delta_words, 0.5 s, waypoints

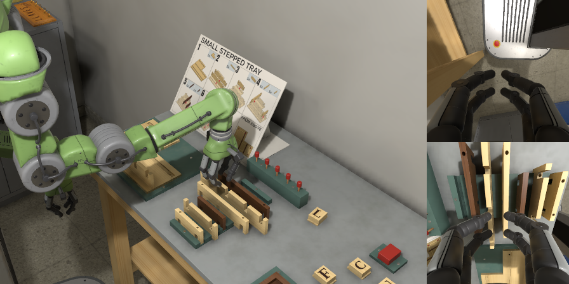R 16 1072 1234, -1 100 0, -77 -1 -64, 21, tips 18 -18 146, 18 18 146, -18 18 147, -18 -19 147. L -509 1349 1390, 0 100 0, -91 0 -41, 9, tips 18 13 147, 18 -12 146, -18 -12 147, -18 13 146. Base. Camera 1980, 0 61 79, 100 0 0

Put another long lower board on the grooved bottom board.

R right 47 down 33 near 26 tipright 1 open 1t500500500i500500500m500500500r500500500 L right 0 open 1t500500500i500500500m500500500r500500501 B500500500
